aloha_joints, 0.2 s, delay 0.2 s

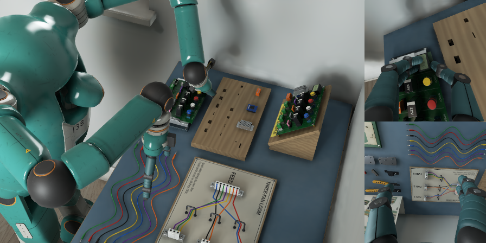R joints 93 66 -65 113 104 -95 -22, 401 -179 263, 0 0 -100, 0 100 0, 126, tips 0 -75 146, 12 74 147, -12 74 147. L joints 96 63 -124 107 68 -79 -135, 401 431 44, 2 65 -76, 90 -34 -27, 20, tips 0 19 145, 12 -13 143, -12 -22 148. Torso joints 487. Base. Camera 654 -1151 1357, -14 72 -68, 97 24 5
[1.680, 1.096, -2.167, 1.873, 1.191, -1.383, -2.356, 0.16, 0.000, 0.019, 0.145, 0.012, -0.013, 0.143, -0.012, -0.022, 0.148, 1.630, 1.153, -1.142, 1.970, 1.807, -1.663, -0.378, 1.00, 0.000, -0.075, 0.146, 0.012, 0.074, 0.147, -0.012, 0.074, 0.147, 0.487, 0.000, 0.000, 0.000]

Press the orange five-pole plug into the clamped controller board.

[1.713, 1.140, -2.145, 1.897, 1.216, -1.404, -2.312, 0.13, 0.000, 0.017, 0.145, 0.012, -0.017, 0.147, -0.012, -0.017, 0.146, 1.628, 1.151, -1.144, 1.969, 1.806, -1.662, -0.378, 1.00, 0.000, -0.075, 0.146, 0.012, 0.074, 0.147, -0.012, 0.074, 0.147, 0.487, 0.000, 0.000, 0.000]
